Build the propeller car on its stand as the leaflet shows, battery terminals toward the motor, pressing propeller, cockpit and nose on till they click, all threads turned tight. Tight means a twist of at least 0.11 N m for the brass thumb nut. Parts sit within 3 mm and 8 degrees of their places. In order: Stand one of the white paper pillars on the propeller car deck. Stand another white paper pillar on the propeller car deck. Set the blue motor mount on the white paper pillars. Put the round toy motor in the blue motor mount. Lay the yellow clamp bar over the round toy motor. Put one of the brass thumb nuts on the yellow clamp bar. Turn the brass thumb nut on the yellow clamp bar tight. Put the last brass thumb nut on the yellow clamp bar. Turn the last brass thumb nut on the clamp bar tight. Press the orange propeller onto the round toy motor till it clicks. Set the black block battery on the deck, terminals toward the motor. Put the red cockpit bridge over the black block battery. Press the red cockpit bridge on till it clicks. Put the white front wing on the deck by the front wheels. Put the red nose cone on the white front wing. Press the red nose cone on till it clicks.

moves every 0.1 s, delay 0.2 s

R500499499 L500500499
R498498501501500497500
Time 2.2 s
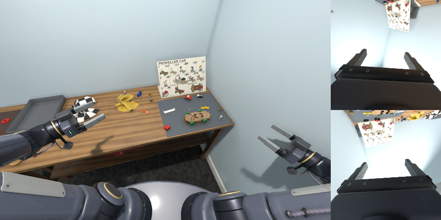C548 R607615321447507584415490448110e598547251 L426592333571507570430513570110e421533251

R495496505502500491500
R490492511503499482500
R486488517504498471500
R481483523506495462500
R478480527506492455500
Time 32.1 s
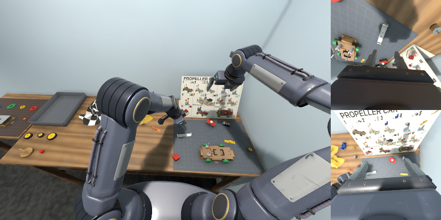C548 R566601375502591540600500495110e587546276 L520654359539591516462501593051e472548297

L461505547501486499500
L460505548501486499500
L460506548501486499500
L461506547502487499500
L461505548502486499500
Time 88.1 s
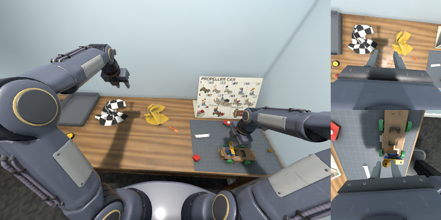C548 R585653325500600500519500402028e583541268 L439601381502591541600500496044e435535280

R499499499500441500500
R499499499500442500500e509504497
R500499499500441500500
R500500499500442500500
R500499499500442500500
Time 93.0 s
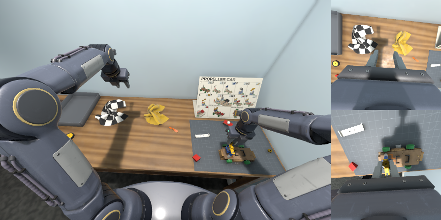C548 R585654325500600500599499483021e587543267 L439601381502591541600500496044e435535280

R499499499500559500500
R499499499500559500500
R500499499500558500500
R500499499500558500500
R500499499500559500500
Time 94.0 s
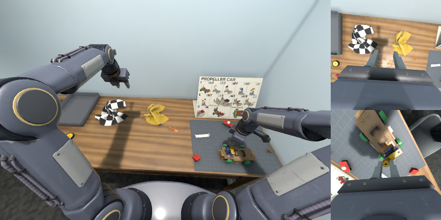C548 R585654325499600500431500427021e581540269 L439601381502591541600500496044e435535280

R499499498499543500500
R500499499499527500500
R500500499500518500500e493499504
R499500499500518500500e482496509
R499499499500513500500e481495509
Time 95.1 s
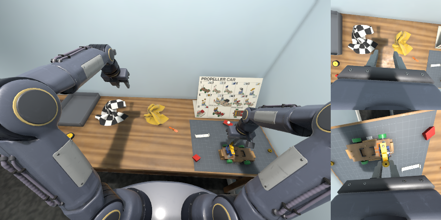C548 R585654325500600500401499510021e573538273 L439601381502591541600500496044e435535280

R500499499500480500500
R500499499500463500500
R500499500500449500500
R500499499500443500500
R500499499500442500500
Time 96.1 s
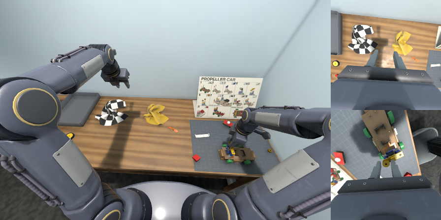C548 R585654325500600500469500405028e578539271 L439601381502591541600500496044e435535280

R499499499500442500500
R499499499500442500500
R500499499500442500500
R500500499500441500500
R500500499500441500500
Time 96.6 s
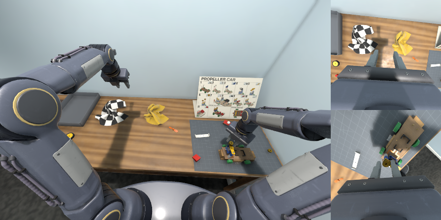C548 R585654325500600500568500427028e581540269 L439601381502591541600500496044e435535280

R500499499500441500500
R500499500500442500500
R500499500500441500500
R499499499500441500500
R499499499500441500500
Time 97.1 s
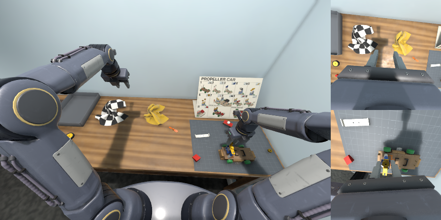C548 R585654325500600500597500525028e584541268 L439601381502591541600500496044e435535280

R500499499500442500500e509504497
R500500499500441500500
R500500499500442500500
R499500499500442500500
R500499499501440500500
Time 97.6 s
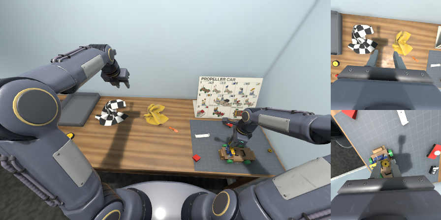C548 R585654325500600500524500597028e588543267 L439601381502591541600500496044e435535280

R500499499501440500500
R500499499500441500500
R499500499500442500500
R499499499500444500500
R500499499500455500500
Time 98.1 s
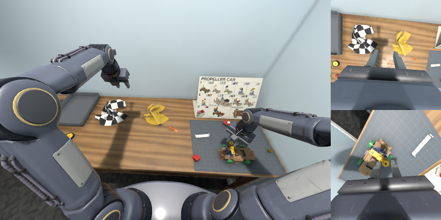C548 R585654325500600500426500568028e591544266 L439601381502591541600500496044e435535280

R500499499500469500500
R499500499500475500500e513509496
R499500499500484500500e516510495
hold
hold
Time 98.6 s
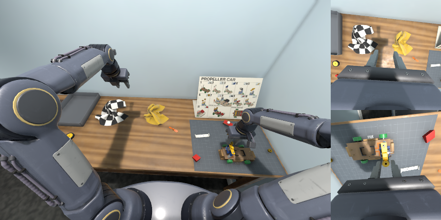C548 R585654325500600500400500500028e594547264 L439601381502591541600500496044e435535280

hold
R500499500500510500485
R500499499500522500500
R500499499501538500500
R499499499501551500500
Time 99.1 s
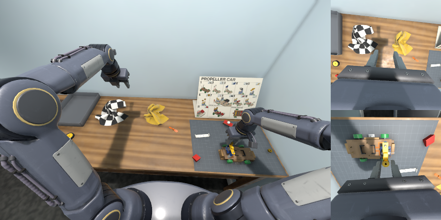C548 R585654325500600500400500499028e596548264 L439601381502591541600500496044e435535280

R499499499500557500500
R500499499500559500500
R500499499500559500500
R499499499500558500491
R499499499500559500500
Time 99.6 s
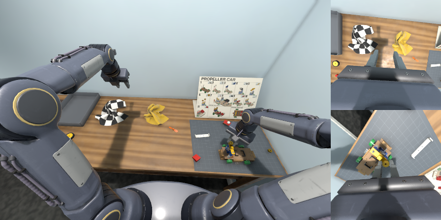C548 R585654325500600500437500578020e592545265 L439601381502591541600500496044e435535280

R500499499500559500500
R500499499500559500500
R499499499500559500500
R499499499500559500500e497499503
R500499499499558500500
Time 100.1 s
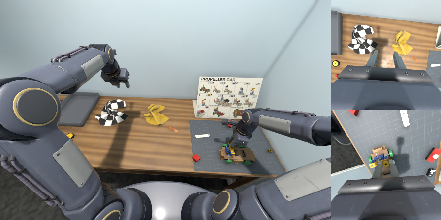C548 R585654325500600500538500593019e588543266 L439601381502591541600500496044e435535280

R500499499500560500500
R499499499500560500500
R499499499500560500500
R500499499500559500500
R500499499500560500500
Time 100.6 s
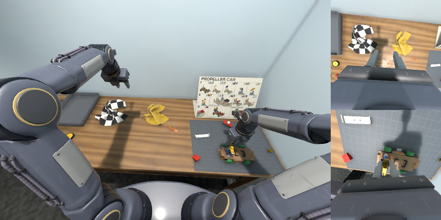C548 R585654325500600500599500510019e586542268 L439601381502591541600500496044e435535280

R500499499500559500500
R500499499500559500500
R500499499500559500500
R499499499500560500500
R499499499500559500500
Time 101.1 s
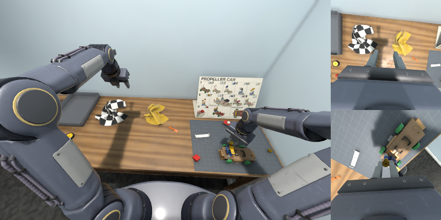C548 R585654325500600500557500418019e582541269 L439601381502591541600500496044e435535280

R500499499500560500500e497499501
R500499499500558500500
R500499499500559500500
R499499499500560500500
R500499499500558500500
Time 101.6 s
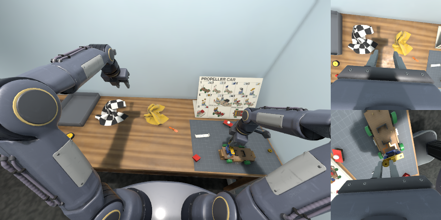C548 R585654325500600500454500411020e580540270 L439601381502591541600500496044e435535280

R500499499500556500500
R500499499500543499500
R499499499500529499500
R499499498499521500500e489498506
R500499498499518500500e480496511
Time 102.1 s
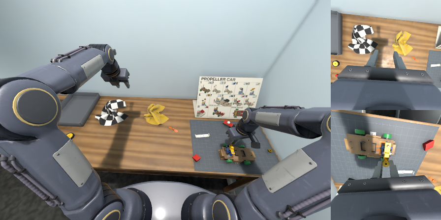C548 R585654325500600501401500490019e576539271 L439601381502591541600500496044e435535280

R500499500500511500500
hold
hold
hold
R500499499500490499510e494500502
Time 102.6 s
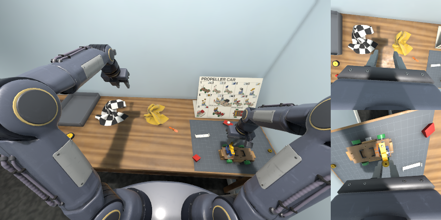C548 R585654325500600500401500516019e571538274 L439601381502591541600500496044e435535280

R500499499500478499508
R499499499500462500500
R500499499500449500500
R500499499500441500500
R500499499500440500500
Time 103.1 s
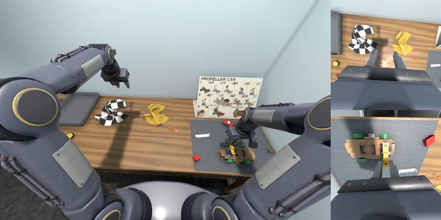C548 R585654325500600500401500486019e571537274 L439601381502591541600500496044e435535280

R500499499500441500500
R500499499500441500500
R500499499500441501500
R499499499500441501500
R500500499500440500500
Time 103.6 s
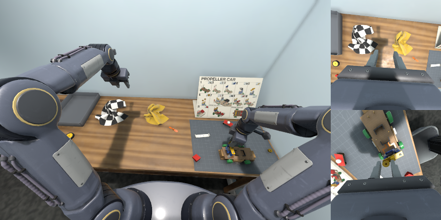C548 R585654325500600500465500406027e575538272 L439601381502591541600500496044e435535280

R499500499500440500500
R500499499500442500500
R500499499500441500500
R500499499500441500500
R499499499500440500500
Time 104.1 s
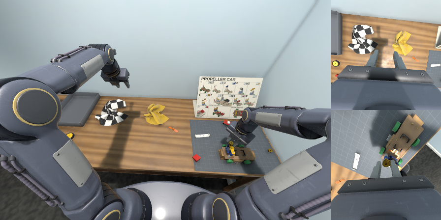C548 R585654325500600500566500425027e579539270 L439601381502591541600500496044e435535280

R500499499500442500500
R500500499500441500500
R500500499500441500500
R499499499500441500500
R500499499500441500500
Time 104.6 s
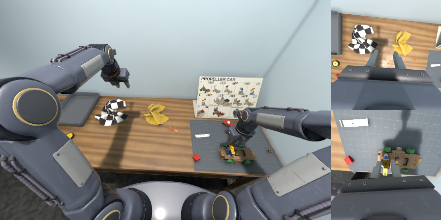C548 R585654325500600500597500523027e582540269 L439601381502591541600500496044e435535280

R500499499500440500500
R500499499500442500500
R499499500500442500500
R499500500500441500500
R500500499500440500500
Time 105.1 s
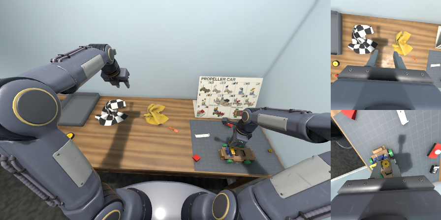C548 R585654325500600500526500597027e585542268 L439601381502591541600500496044e435535280

R500499499500440500500
R499499499500441500500e511505497
R500499499500441500500
R500500499500445501500
R499499500500459501500
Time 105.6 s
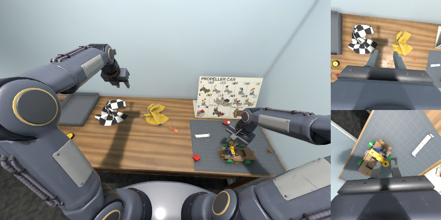C548 R585654325501600500427500568027e589543266 L439601381502591541600500496044e435535280

R500499499500474500500
R500499499501482500500
R499500498500484500500e511507496
R499499499500487500500e520512494
R500500499500493500500
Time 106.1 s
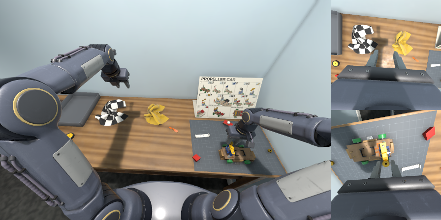C548 R585654325500600500400500507027e591545265 L439601381502591541600500496044e435535280

hold
R499499500
hold
R500499499500503500486
R500499499500512500500
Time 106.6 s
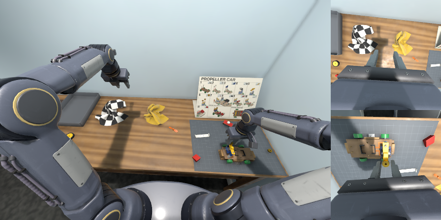C548 R585654325500600500400500494027e596548264 L439601381502591541600500496044e435535280

R500499499500524500500
R499499499500540500500
R499500499500552500500
R500500499500557499500
R500499499500557500500
